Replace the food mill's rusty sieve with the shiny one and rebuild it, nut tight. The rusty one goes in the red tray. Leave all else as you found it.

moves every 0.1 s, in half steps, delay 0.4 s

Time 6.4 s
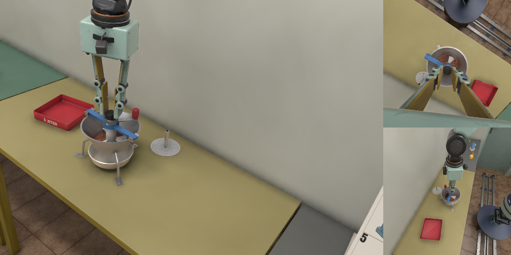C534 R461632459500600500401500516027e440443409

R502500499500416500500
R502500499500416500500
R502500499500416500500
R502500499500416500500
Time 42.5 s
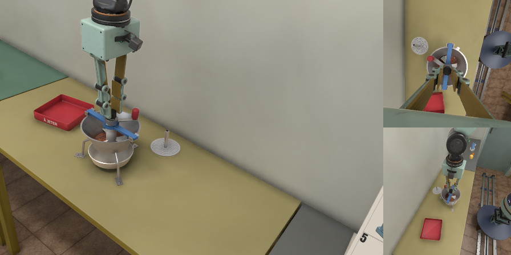C534 R461631459500600501444500417027e440442408

R499496498500418500500
R499498498500418500500
R499496498500416500500
R500498500500414500500
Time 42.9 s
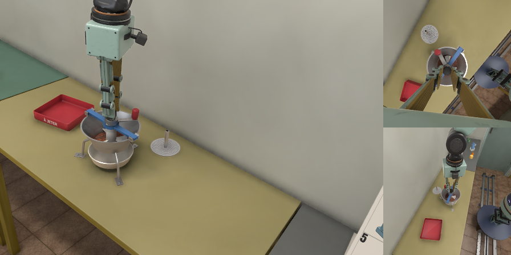C534 R461631459500600500498500400027e440442408

R501496502500414500500
R501496502500426500500
R500498500500458500500
hold
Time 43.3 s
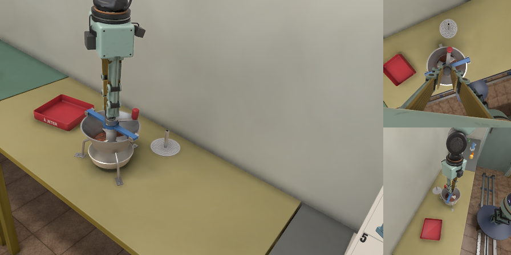C534 R461630458500600500555500417027e440441407

hold
hold
R498486501
R497474502
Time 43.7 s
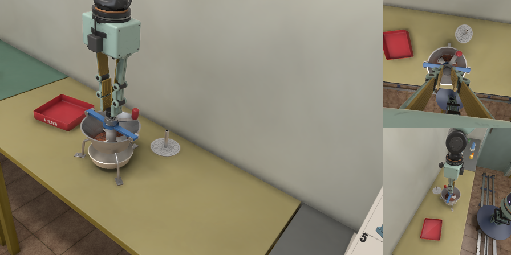C534 R461630458500600500580500440027e440441407

R482468506
R467476512
R440486523
R421496530
R407508535
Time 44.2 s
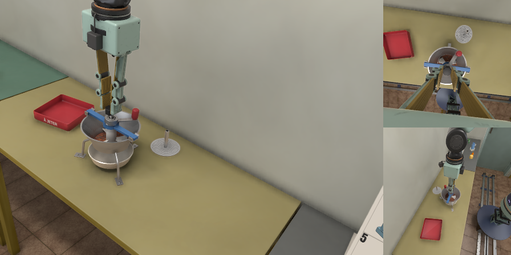C534 R461626459500600500580500440027e438439405

R404520535
R409536534
R416554531
R428570527
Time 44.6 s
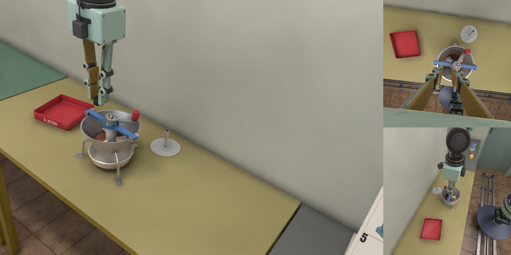C534 R448624464501600500580499440027e428438408

R440582523
R456594517
R469600512
R481598508
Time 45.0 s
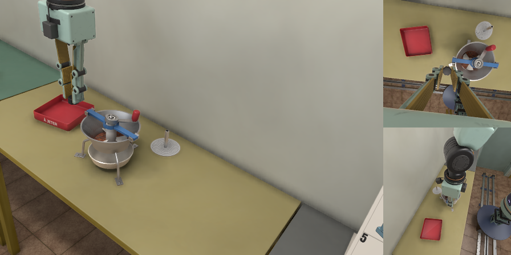C534 R429633470501600499580499440027e418445418

R491588504
R497568500
R502546499
R502522499
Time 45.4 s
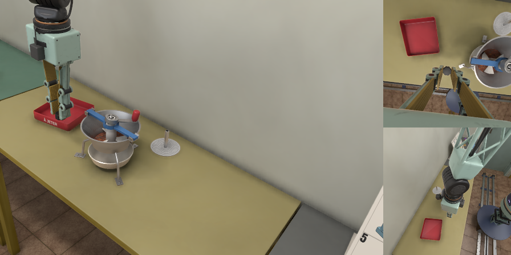C534 R421652474500600499580499440027e415459433

hold
R500500500
hold
R500504500
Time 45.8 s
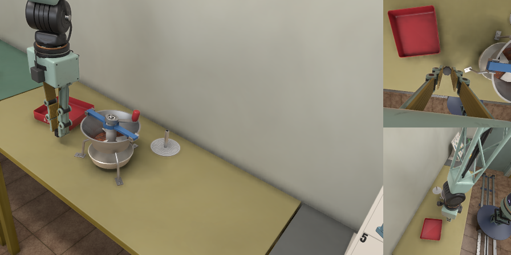C534 R420664474500600500580500440027e416467439

R500512500
R500524500
R500530500
R502528499
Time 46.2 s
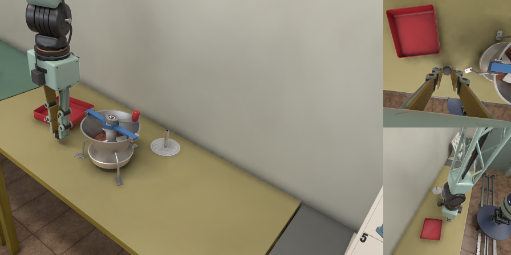C534 R420665474500600500580500440027e416468439

R502522499
R500516500
R500510500
hold
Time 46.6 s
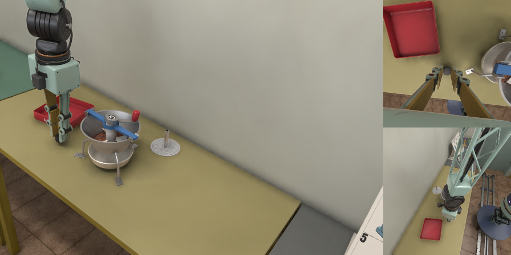C534 R420670474500600500580500440027e416472442

hold
R500506500500500500518
hold
hold
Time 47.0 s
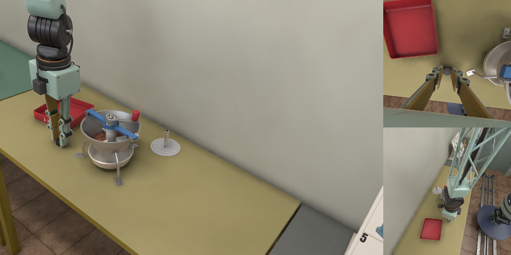C534 R420672474499600500580500440027e416473443

hold
hold
hold
R501490502
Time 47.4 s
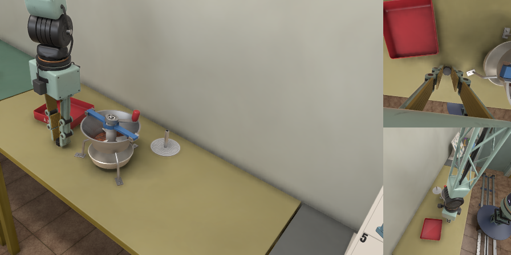C534 R420672474500600500580500440042e416474444

R500470500
R500446500503504498500
R502426499508510494500
R504416499510512490500
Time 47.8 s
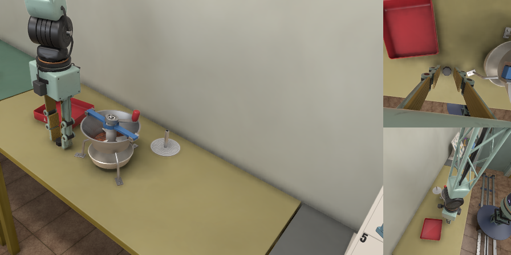C534 R420673474500600500580500440045e416473443

R507418500510512490500
R509424499509512491500
R514430495509510491500
R516432496507510490500
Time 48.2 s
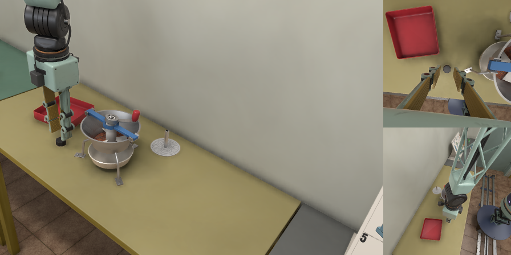C534 R420660474502600504577501436045e414461434

R520436493509512489500
R526434491508514487511
R533434488509514486500
R542434487509516486500
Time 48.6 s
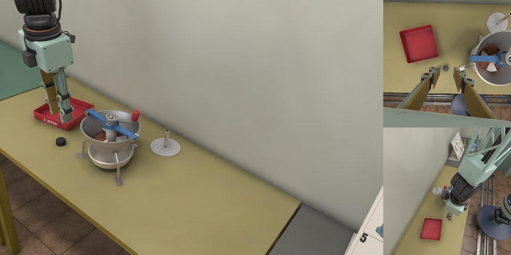C534 R423645473509599511572502431045e411449423

R553438481511516485500
R567444476512518482500
R582452470512520479500
R591466466510520480500
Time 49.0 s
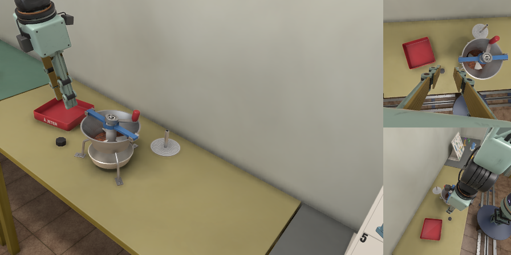C534 R428631471518597517565501424056e409438412

R596482463509518481500
R591498466507516483500
R575512473504514482500
R549520482504510485500
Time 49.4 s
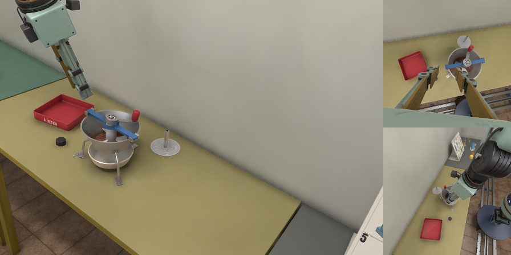C534 R443620466531593522555502417056e412432402

R525528490502508489500
R509524496
R502514499499502496500
hold
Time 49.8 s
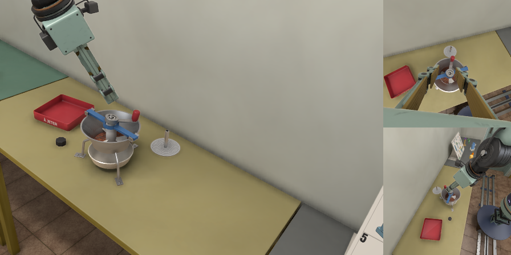C534 R460620460542588523547501412056e418434404

R500500500
hold
hold
R500518500500502500500
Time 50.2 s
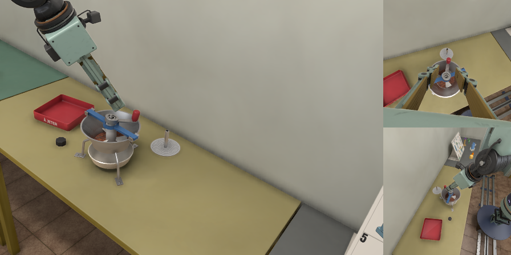C534 R462623459546586523545500411056e417437408

R500534500500502503500
R500546503500502503500
R500544500500504503500
R498538501
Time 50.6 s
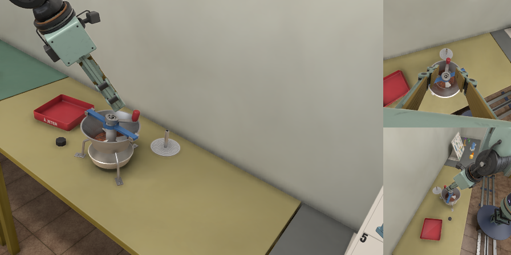C534 R462623459546586523544500410056e417438409

R500528500
R499512498
hold
hold
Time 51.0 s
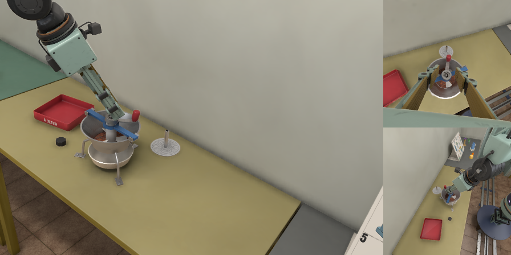C534 R462633459545587521542500409056e419444417

R502500499500500500460
R502502499500500500460
R500500500500500500460
R500500500500500500460
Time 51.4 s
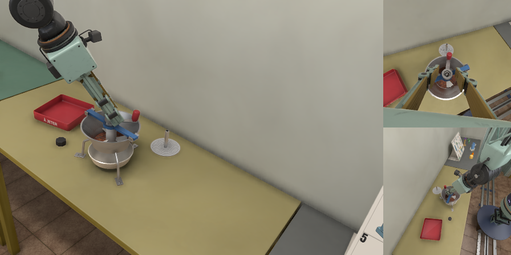C534 R461635459545587521542500409056e419446419

R500500500500500500490
R500500500500500500490
R500500500500500500490
hold
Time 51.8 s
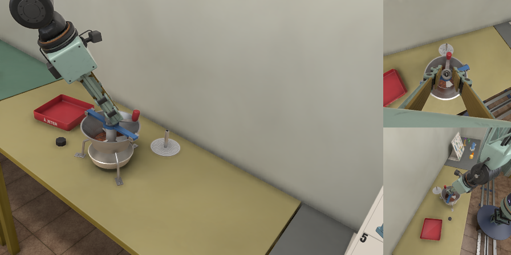C534 R462635459545587521542500409036e420446419

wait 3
R499500498503500493500
R496498498505500486500
R493498497511500477500
R492498496512500472500
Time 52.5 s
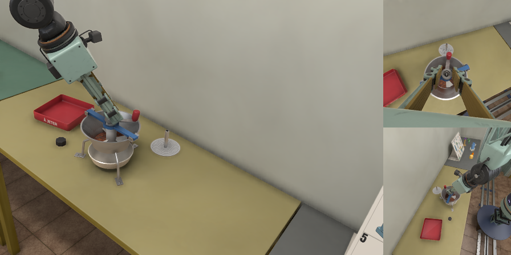C534 R462635459545587521542500409035e420446419

R492496499511500475500
R494490499508500480500
R497474500
R499462498
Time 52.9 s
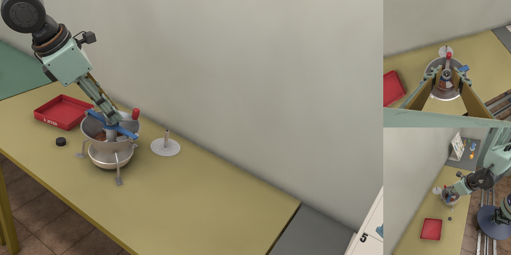C534 R461635458553581526542501409035e413450424

R506458495
R516464496
R540474484
R565480473
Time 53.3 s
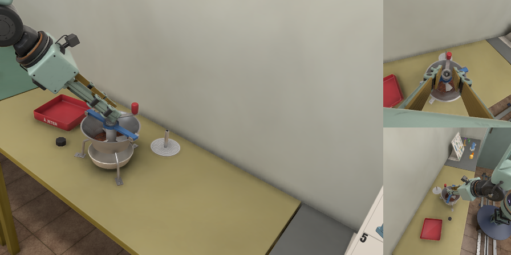C534 R460631458562573530543500410035e407451425

R589492463
R603500458
R606510456
R606520456500502497500
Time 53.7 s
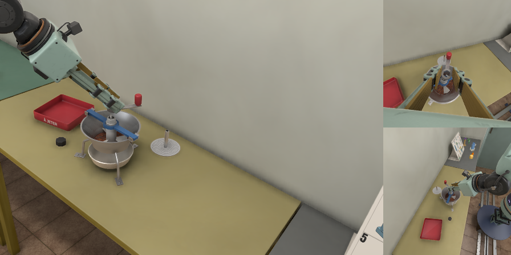C534 R465624456562573529543500410035e414445418

R601532459
R597546460
R587562464
R578578468
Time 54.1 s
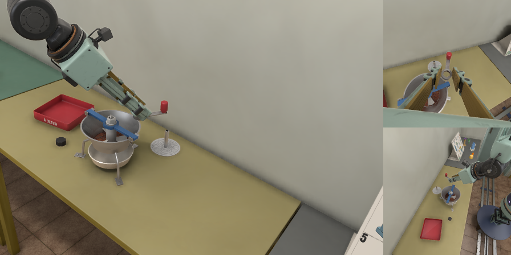C534 R486625447561574530543501410035e435446414

R561592476
R546600482
R528604487
R517600493
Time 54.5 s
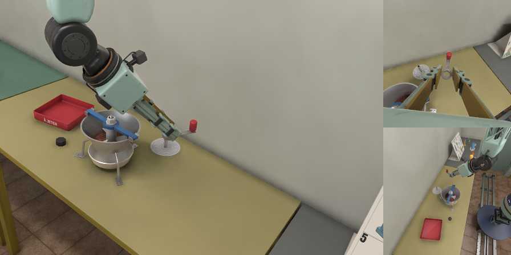C534 R505636439561573529543500409035e457458418

R506580495
R502554499
R497526500
hold
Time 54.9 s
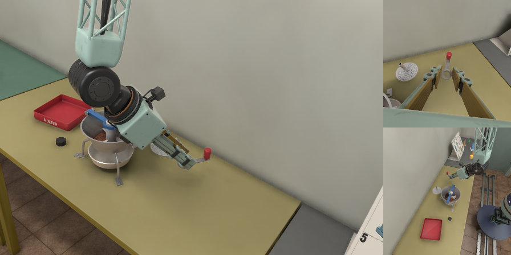C534 R514656436562573529542500409035e473480428

hold
hold
R501512502500500503500
R503522500
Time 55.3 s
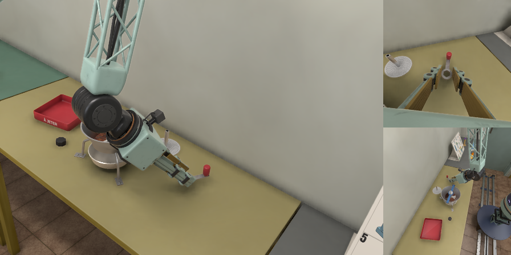C534 R515666435562573529542500409035e476489432

R503528500498500504500
R502526499
R499520498500500503500
R500514500
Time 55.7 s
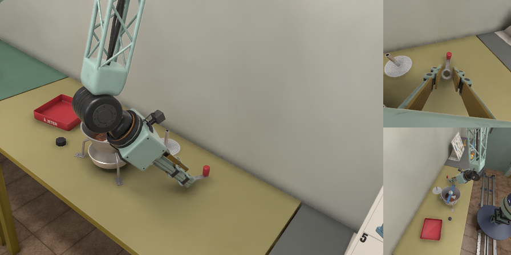C534 R515667435561573529542500409035e477490432

R500506500
hold
hold
R500504500500500500521
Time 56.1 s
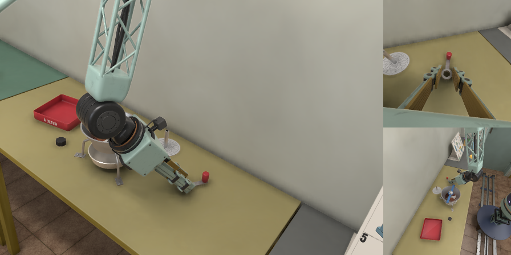C534 R515672435560575528542500409036e478494433

hold
hold
hold
hold
hold
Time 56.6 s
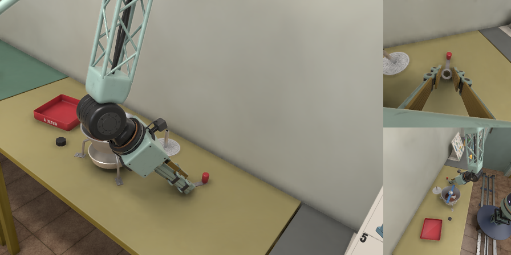C534 R515672435560575529542501409035e479494433

R500492500
R500474500
R498446501500504500500
R495420504498510501500
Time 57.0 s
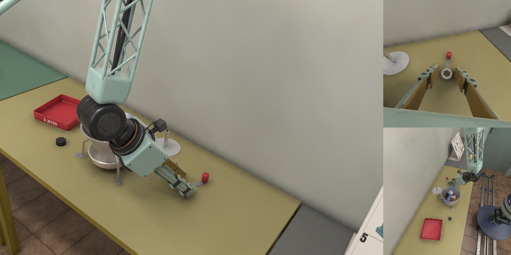C534 R515673435560575529542501409057e479494433

R485406506498516501500
R475400510498518501500
R460402516498520501505
R448408523497522502500
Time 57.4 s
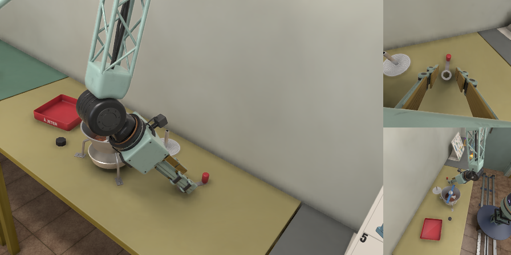C534 R515665436561575528541501409057e474483429

R432422529497524502500
R421436535498524501500
R412450539498522501500
R406462543498520501500
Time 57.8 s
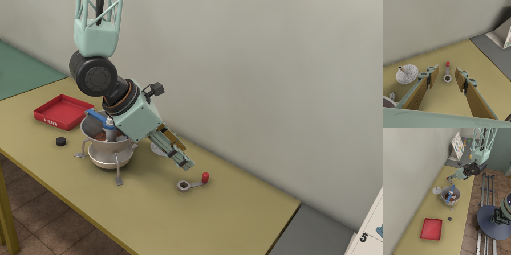C534 R509645438562576520529501404060e454461422

R403474543498520501500
R398484544498520501500
R400494543498518501500
R403502543500516503500
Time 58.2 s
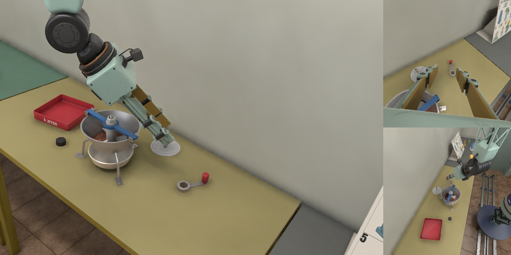C534 R493632445564577510514501401062e431450421

R415510536500514503500
R435516527500512503500
R461526518500508503500
R484536509
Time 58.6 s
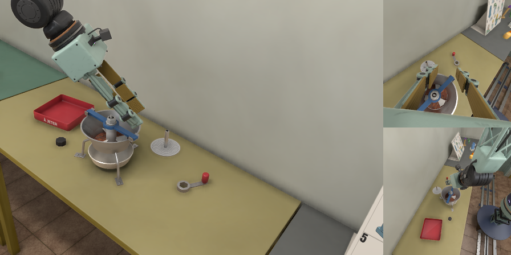C534 R473629454564577501500500400062e412450425

R497540502
R500534500501500502500
R500522500
R498510501
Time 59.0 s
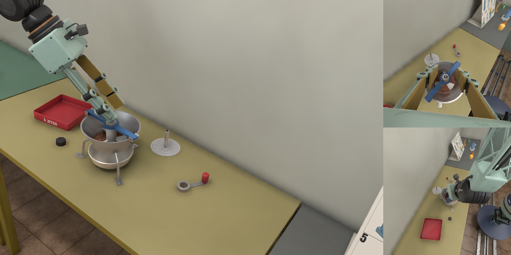C534 R461633459564577495493500400062e405456430

hold
R500500500500500500460
R500500500500500500460
R500500500500500500460
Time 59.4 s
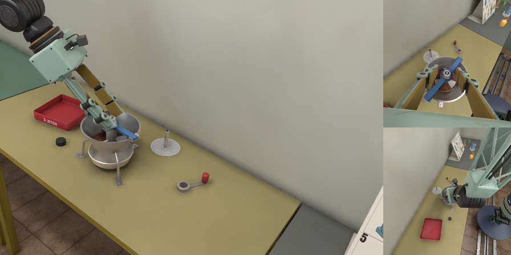C534 R461639459563577495492500400062e406459434

R500500500500500500460
R500500500500500500490
R500500500500500500490
R500500500500500500490
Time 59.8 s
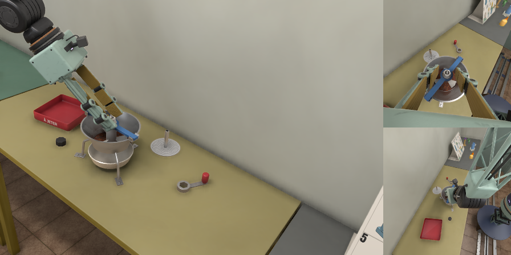C534 R461639459563577495492500400045e406459434

hold
hold
hold
hold
R500484500
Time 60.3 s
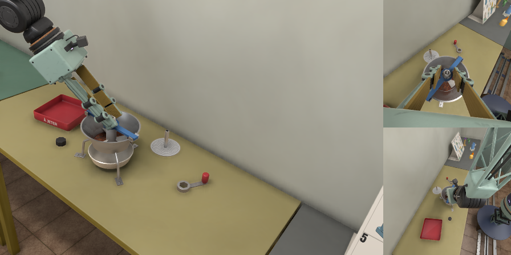C534 R461639459563577495492500400042e406459434

R500468500
R499458498
R502458499
R503460498
R505462494
R520470480
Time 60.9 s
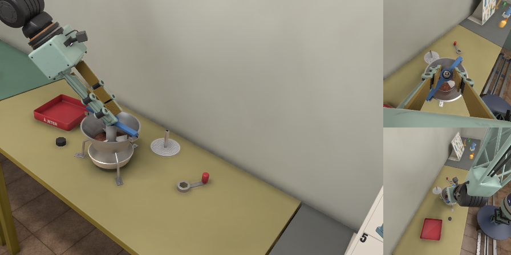C534 R460634459563578496492500400042e406455430

R537478463
R561488444
R572492433
R578494424
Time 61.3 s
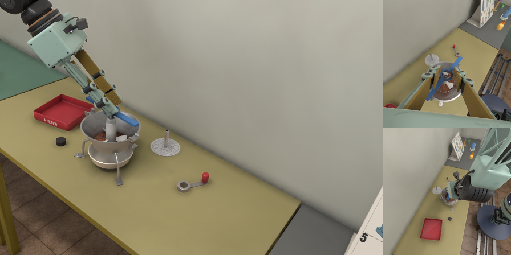C534 R462626457563578495492500400042e407449424

R577496422
R578504424
R578514427
R575532429
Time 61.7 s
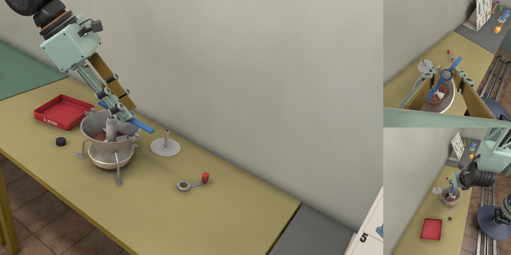C534 R476624444562578496493501400042e418444417

R568548434
R558568443
R546584454
R534598468
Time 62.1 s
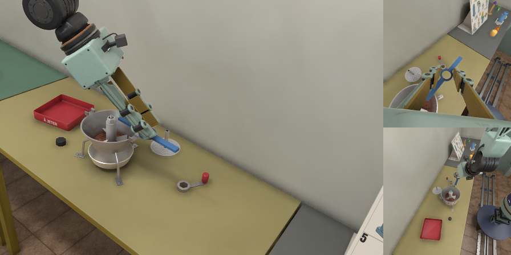C534 R492627429562578496493500400042e433445414

R524604478
R514602485
R507594493
R502574499
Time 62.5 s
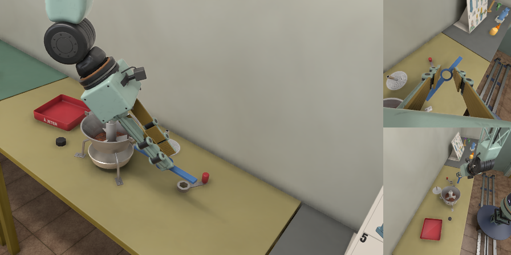C534 R502643419563578495492500400042e449460423

R500550500
R498524501
hold
hold
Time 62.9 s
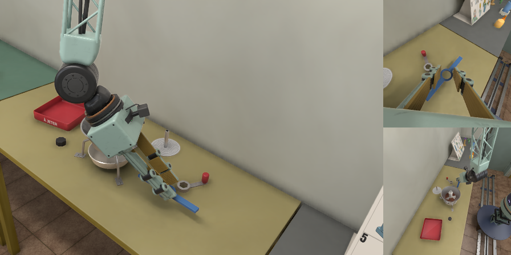C534 R504662417564577495492500400042e458480436

hold
R499512498
R499522498
R500528500
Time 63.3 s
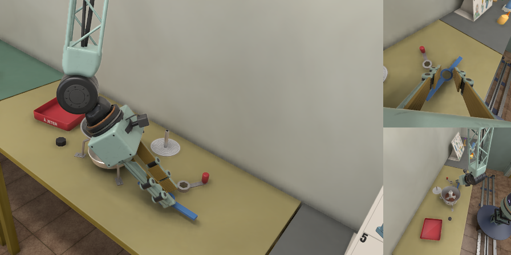C534 R504665417563577495492500400042e459483438

R500526500
R500520500
R500516500
hold
